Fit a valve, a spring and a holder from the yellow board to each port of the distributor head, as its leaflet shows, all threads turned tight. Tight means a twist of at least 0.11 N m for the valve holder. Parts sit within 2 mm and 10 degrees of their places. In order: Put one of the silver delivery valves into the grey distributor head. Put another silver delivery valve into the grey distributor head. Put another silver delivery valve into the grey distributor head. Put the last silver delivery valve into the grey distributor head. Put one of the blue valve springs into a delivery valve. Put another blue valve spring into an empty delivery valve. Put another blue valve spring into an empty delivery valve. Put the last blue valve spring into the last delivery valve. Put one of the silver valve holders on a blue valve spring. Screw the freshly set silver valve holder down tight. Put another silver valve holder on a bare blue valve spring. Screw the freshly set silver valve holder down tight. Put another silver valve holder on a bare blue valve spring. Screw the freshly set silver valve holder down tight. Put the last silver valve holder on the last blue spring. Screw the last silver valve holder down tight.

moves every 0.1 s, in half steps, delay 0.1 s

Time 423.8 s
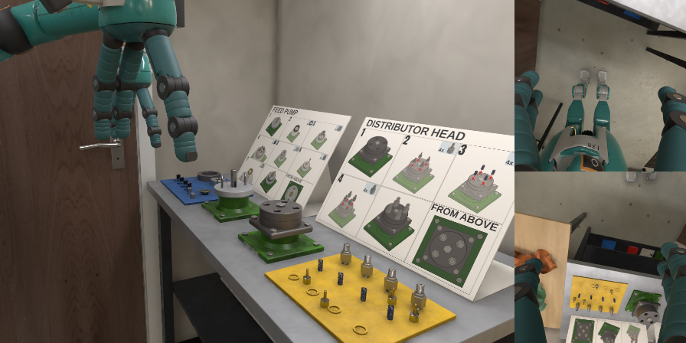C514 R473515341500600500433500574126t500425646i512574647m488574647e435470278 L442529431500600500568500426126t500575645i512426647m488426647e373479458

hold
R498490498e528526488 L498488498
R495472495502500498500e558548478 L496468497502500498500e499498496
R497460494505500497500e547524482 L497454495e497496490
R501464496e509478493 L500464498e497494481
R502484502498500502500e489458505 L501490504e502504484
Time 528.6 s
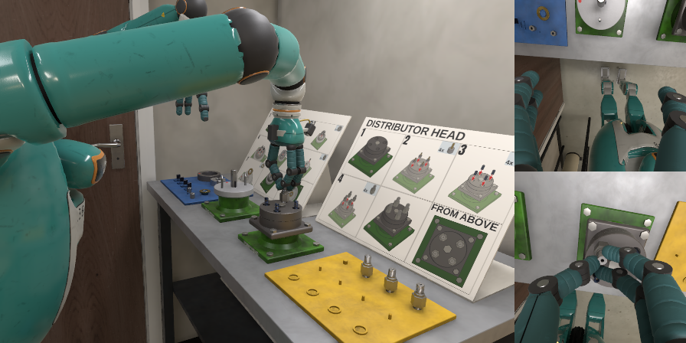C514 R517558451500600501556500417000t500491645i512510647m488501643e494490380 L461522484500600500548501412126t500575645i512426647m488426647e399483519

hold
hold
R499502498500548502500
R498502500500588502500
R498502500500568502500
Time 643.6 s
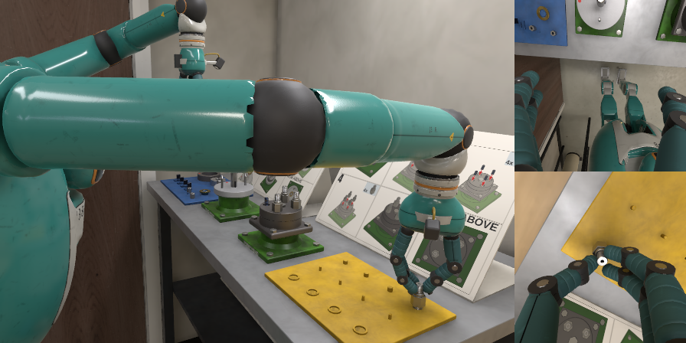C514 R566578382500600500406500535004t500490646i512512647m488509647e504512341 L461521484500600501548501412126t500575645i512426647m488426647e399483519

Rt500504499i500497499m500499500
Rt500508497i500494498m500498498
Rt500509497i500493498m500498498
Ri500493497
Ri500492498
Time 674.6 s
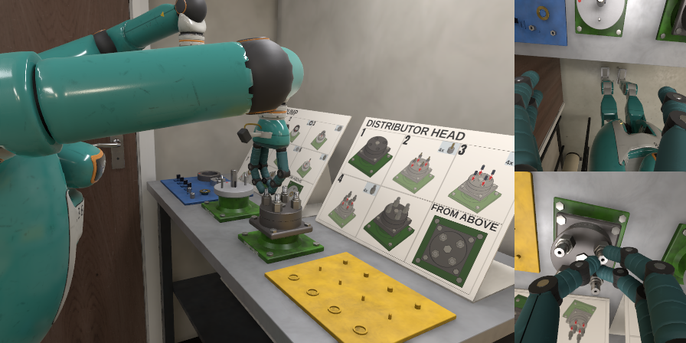C514 R509558446500600500441500581000t500492645i512511647m488502644e499500373 L461521484500600501548501412126t500575645i512426647m488426647e398483519

R504500499500576500500i500488495
R504500501500536500500
hold
hold
R502500500500500500500
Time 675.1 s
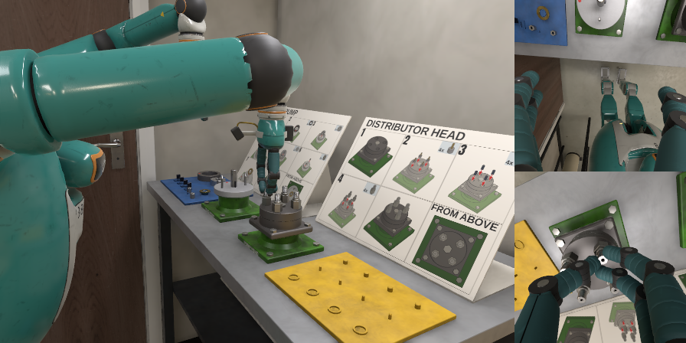C514 R509558446500600500482500598000t500492645i512511646m488501643e499499372 L461521484500600501548501412126t500575645i512426647m488426647e398483519

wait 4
R500500500500500500500
hold
hold
hold
Rt500507497i500491497m500498499
Rt500502499i500498499m500499500
Rt500499500i500501500m500501500
Rt500498500i500502500m500503500
Rt500497500i500503500m500504500
Rt500495500i500505500m500508501
Rt500494500i500505500m500509502
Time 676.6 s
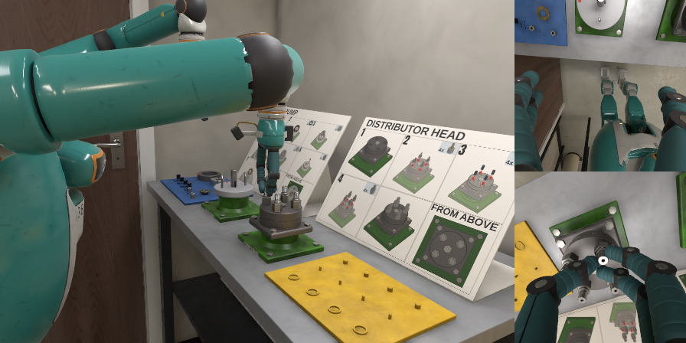C514 R509558446500600500483500599002t500490645i512513647m488503643e499499372 L461521484500600501548501412126t500575645i512426647m488426647e398483519

Ri500503499m500509502
Ri500499500m500507502
hold
R500500502500486500500m500503501
R503498505500448498500
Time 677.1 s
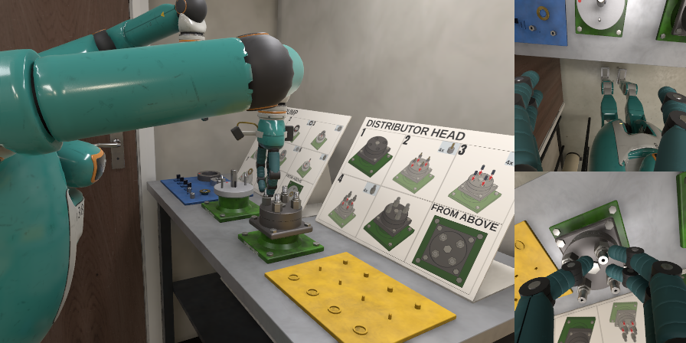C514 R509558446500600500483500599014t500484645i512516647m488514646e499499372 L461521484500600501548501412126t500575645i512426647m488426647e398483519

R503498507502412499500
R501498506502398499500e499504504
R499500504500396498500t500494501i500506500m500506501
R497498503500394498500
R495502503500394500500i500505500m500505500
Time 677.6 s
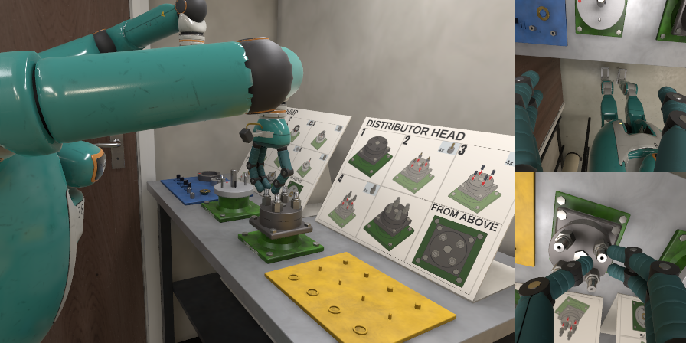C514 R509558447500600500421500562016t500483645i512516647m488516646e499500373 L461521484500600501548501412126t500575645i512426647m488426647e398483519

R495500503500396498500t500498500e500500502
R496502499500408498500
R497506493500446500500
R498512491
R499518494
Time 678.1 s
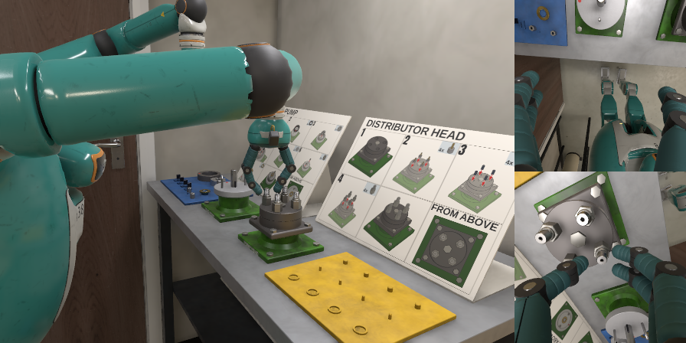C514 R508558447500600500401500485026t500478646i512521647m488521646e499502373 L461522484500600500548501412126t500575645i512426647m488426647e398483519

R500520498
R500516500
R500508500t500505500i500494500m500496500
R500504500
Rt500505500m500496500
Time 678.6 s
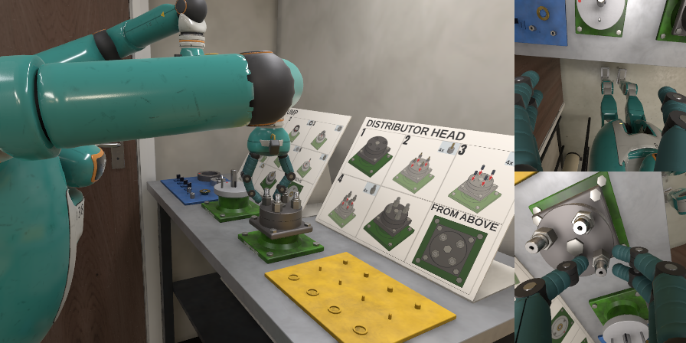C514 R508562446500600500401500484025t500479646i512520647m488520646e500504372 L461522484500600500548501412126t500575645i512426647m488426647e398483519

Rt500505500i500494500m500495500
Rt500505500i500494500
Rt500500499i500494500m500495500
Ri500494500m500501500
Rt500508497i500495498m500495498
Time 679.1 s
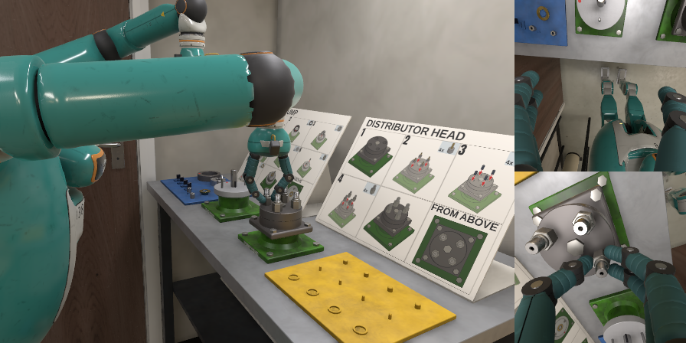C514 R508563446500600500401500485013t500483646i512512647m488515647e500504372 L461521484500600501548501412126t500575645i512426647m488426647e398483519

Rt500518493i500490495m500490496
Rt500523490i500487493m500485494
R500500500500504500500t500518493i500489495m500488496
R498498500500518500500i500489495m500487495
R498498500500530500500i500488495
R498500500500536500500t500518491i500488494m500486494
